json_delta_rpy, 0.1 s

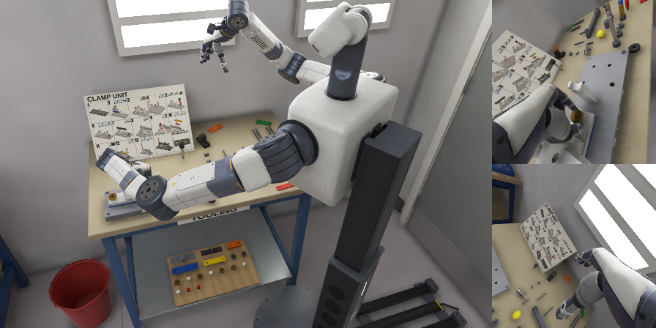R 592 -73 462, 0 0 -100, 100 0 0, 96, tips 15 -12 123, 21 106 124, 4 106 125, -13 107 122, -28 104 102. L 633 273 69, 0 -1 -100, -27 96 -1, 13, tips 15 -27 124, 16 -64 126, 7 -45 63, -10 -43 56, -22 -42 51. Base. Camera -319 777 1015, 51 -58 -63, -74 -67 2

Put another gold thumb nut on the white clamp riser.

{"left": {"position": {"x": -0.2, "y": -0.2, "z": -2.2}, "rotation": {"roll": -0.3, "pitch": 0.0, "yaw": 0.0}, "grip": 0.00}}
